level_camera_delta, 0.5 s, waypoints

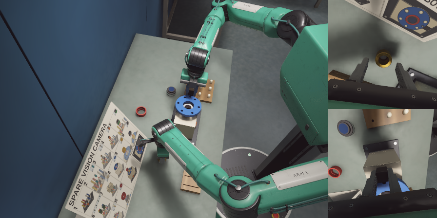R 156 939 716, -2 100 -8, 98 0 -22, 23. L 27 1051 463, -1 100 0, -4 0 100, 60. Base. Camera 1115, 3 83 55, 100 -3 0

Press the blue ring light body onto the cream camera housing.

R500502497503500500477 L500500500 B500500500
